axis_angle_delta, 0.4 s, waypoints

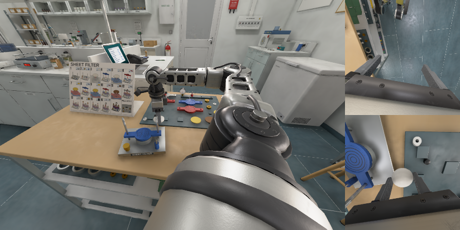R 359 -452 861, 0 -1 -100, 58 -81 1, 54. L 406 224 1171, 0 0 -100, 0 100 0, 110. Base. Head -62 36. Camera 81 -77 1212, 38 -71 -59, -88 -47 0

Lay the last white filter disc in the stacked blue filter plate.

right position: 0.2 6.9 2.1; rotation: 0.22 0.10 -0.97 2.0; gripper: 4.5
left position: 0.0 0.0 0.0
base: 0.0 0.0 0.0
